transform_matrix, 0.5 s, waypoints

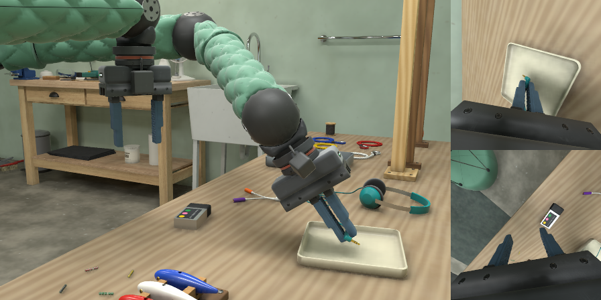R 682 166 161, 0 0 -100, 48 88 0, 56. L 1019 254 35, 55 16 -82, -79 -22 -57, 6. Camera 1205 -389 296, -52 83 -20, 85 53 0
right matrix: -0.875 0.483 0.002 0.682 0.483 0.875 -0.003 0.166 -0.003 -0.001 -1.000 0.161; gripper: 0.056
left matrix: 0.274 -0.790 0.548 1.019 -0.962 -0.222 0.161 0.254 -0.005 -0.571 -0.821 0.035; gripper: 0.006

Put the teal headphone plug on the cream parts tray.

right matrix: -0.875 0.484 0.001 0.682 0.484 0.875 -0.003 0.166 -0.003 -0.002 -1.000 0.163
left matrix: 0.274 -0.787 0.552 1.021 -0.962 -0.220 0.164 0.252 -0.008 -0.576 -0.817 0.023; gripper: 0.000
